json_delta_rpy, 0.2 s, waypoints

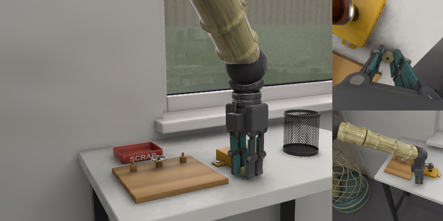R 725 -736 954, 0 -1 -100, -48 -88 1, 26. Base. Camera -9 -852 1222, 91 38 -18, 38 -92 -4

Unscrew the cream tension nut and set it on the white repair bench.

{"arm": {"position": {"x": 0.0, "y": -1.4, "z": -3.0}, "rotation": {"roll": 0.1, "pitch": 0.0, "yaw": -0.1}, "grip": 0.19}, "base": {"forward": 0.1, "left": 0.0, "turn_left": 0.0}}
